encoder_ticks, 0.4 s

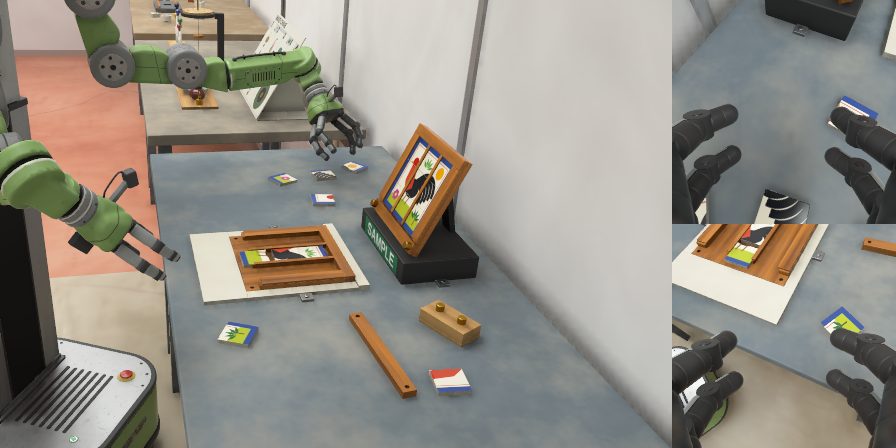R joints 43 -9 68 54 108 -146 71, 500 -343 946, 40 58 -71, 82 -57 0, 70, tips 18 -43 146, 18 43 145, -18 43 146, -18 -43 145. L joints 36 13 60 22 75 -98 47, 646 388 899, 57 -44 -69, -60 -80 1, 69, tips 18 42 145, 18 -43 145, -18 -43 145, -18 43 145. Torso joints 670. Base. Camera 994 -1252 1510, -19 88 -44, 97 24 7
2533,1946,2826,2664,3273,384,2853,70,18,-43,146,18,43,145,-18,43,146,-18,-43,145,2454,2195,2736,2302,2897,929,2579,69,18,42,145,18,-43,145,-18,-43,145,-18,43,145,670,0,0,2048

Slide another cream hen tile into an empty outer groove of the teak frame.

2533,1945,2826,2664,3273,384,2854,70,18,-43,145,18,43,145,-18,42,145,-18,-42,145,2537,2427,2489,2222,2879,1044,2465,69,18,43,145,18,-43,145,-18,-43,145,-18,43,145,670,0,0,2048
